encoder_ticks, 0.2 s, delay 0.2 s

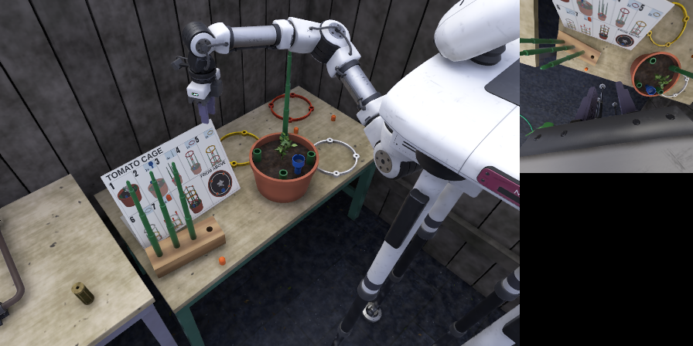R joints 16 115 -82 86 -65 98 43, 688 279 529, 1 1 -100, 52 -85 0, 34. Torso joints 681. Base. Camera -2 678 1153, 51 -43 -74, -65 -76 0
2228,3362,1117,3031,1306,3166,2535,34,681,0,0,2048

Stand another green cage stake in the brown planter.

2023,3334,1045,2894,1283,3159,2548,34,681,0,0,2048
